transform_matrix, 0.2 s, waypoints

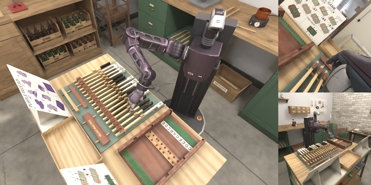R 496 -239 167, 8 -3 -100, 96 -27 8, 61, tips 13 -11 103, 13 89 104, 5 37 63, -8 33 56, -18 33 50. Base. Camera 967 8 967, -56 -27 -78, -44 90 0
matrix: 0.275 0.958 0.078 0.496 0.962 -0.273 -0.032 -0.239 -0.009 0.084 -0.996 0.167; gripper: 0.061; thumb: 0.013 -0.011 0.103; index: 0.013 0.089 0.104; middle: 0.005 0.037 0.063; ring: -0.008 0.033 0.056; little: -0.018 0.033 0.050
base: 0.000 0.000 0.000

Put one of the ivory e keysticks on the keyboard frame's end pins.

matrix: 0.393 0.919 0.008 0.481 0.919 -0.393 -0.004 -0.251 -0.001 0.009 -1.000 0.153; thumb: 0.013 -0.010 0.103; index: 0.014 0.089 0.104; ring: -0.008 0.034 0.056
